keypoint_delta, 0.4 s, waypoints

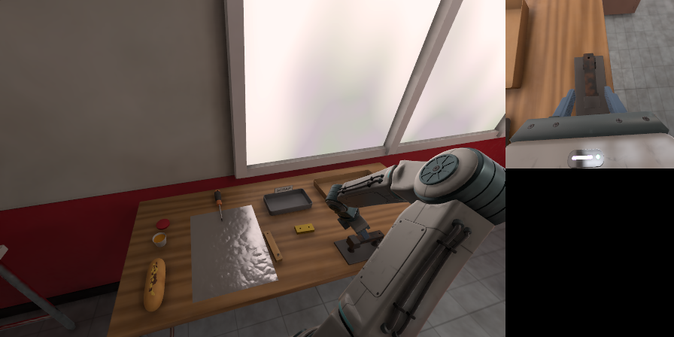R 397 641 521, 57 82 12, 26 -4 -97, 55. Base. Camera 769, 0 57 82, 100 0 0

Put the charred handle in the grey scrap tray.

R535511504503498501501500501 B500500500
